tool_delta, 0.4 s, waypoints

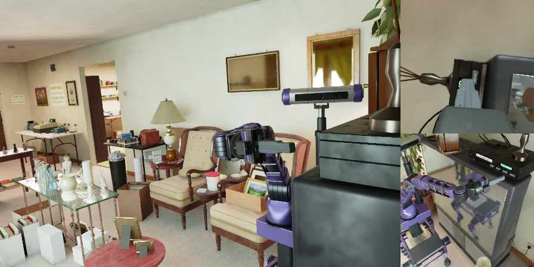R 174 149 652, 48 -11 -87, 5 99 -10, 0. Camera 1593, -1 16 99, 100 8 0

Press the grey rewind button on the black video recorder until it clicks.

R507492439499500501540
